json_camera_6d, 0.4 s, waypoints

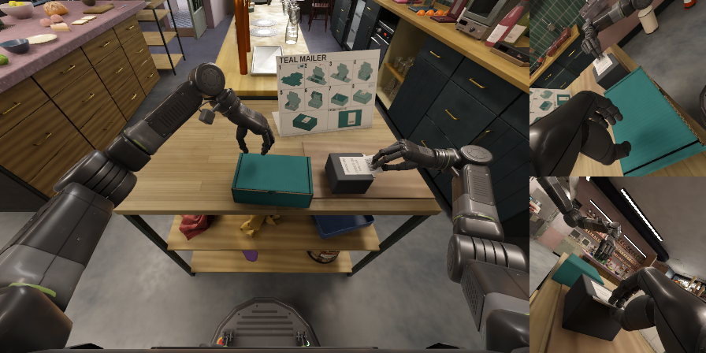R 351 -33 620, -70 30 65, -67 -59 -45, 0, tips 15 41 123, 24 56 125, 7 58 125, -10 42 58, -22 41 52. L -30 -79 595, 0 64 77, -100 -3 3, 36, tips 15 -21 124, 21 -72 126, 4 -73 125, -12 -73 122, -27 -75 110. Base. Head 0 49. Camera 1400, 0 -64 -77
{"right": {"position": [0.351, -0.033, 0.620], "rotation": [-0.251, 0.746, -0.617, -0.668, -0.595, -0.448], "gripper": 0.000, "thumb": [0.015, 0.041, 0.123], "index": [0.024, 0.056, 0.125], "middle": [0.007, 0.058, 0.125], "ring": [-0.010, 0.042, 0.058], "little": [-0.022, 0.041, 0.052]}, "left": {"position": [-0.030, -0.079, 0.595], "rotation": [-0.046, 0.769, -0.637, -0.999, -0.033, 0.032], "gripper": 0.036, "thumb": [0.015, -0.021, 0.124], "index": [0.021, -0.072, 0.126], "middle": [0.004, -0.073, 0.125], "ring": [-0.012, -0.073, 0.122], "little": [-0.027, -0.075, 0.110]}, "base": [0.000, 0.000, 0.000], "head": [0.000, 0.850]}

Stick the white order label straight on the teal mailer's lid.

{"right": {"position": [0.345, -0.061, 0.584], "rotation": [-0.252, 0.745, -0.618, -0.671, -0.594, -0.444], "gripper": 0.000, "thumb": [0.016, 0.051, 0.120], "index": [0.022, 0.047, 0.122], "middle": [0.006, 0.049, 0.122], "ring": [-0.011, 0.044, 0.055], "little": [-0.022, 0.042, 0.051]}, "left": {"position": [-0.029, -0.080, 0.595], "rotation": [-0.046, 0.769, -0.637, -0.999, -0.033, 0.032], "gripper": 0.036, "thumb": [0.015, -0.021, 0.124], "index": [0.021, -0.072, 0.126], "middle": [0.004, -0.073, 0.125], "ring": [-0.012, -0.073, 0.122], "little": [-0.027, -0.075, 0.110]}, "base": [0.000, 0.000, 0.000], "head": [0.002, 0.849]}
